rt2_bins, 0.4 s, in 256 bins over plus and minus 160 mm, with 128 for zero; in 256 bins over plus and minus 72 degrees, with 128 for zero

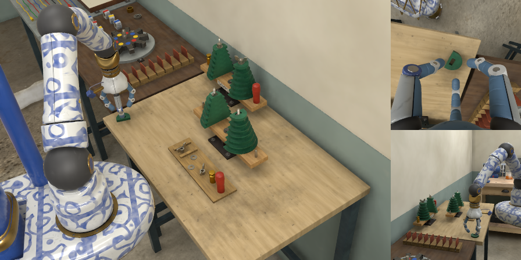R 182 478 42, 0 1 -100, 1 100 1, 50, tips 0 -33 147, 28 17 147, -28 16 146. Base. Camera 257 -822 1040, 10 74 -67, 97 -21 -10

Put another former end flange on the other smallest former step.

0 128 128 109 128 128 128 166 128 128 128 128 128 128 128 128 128 128 128 128
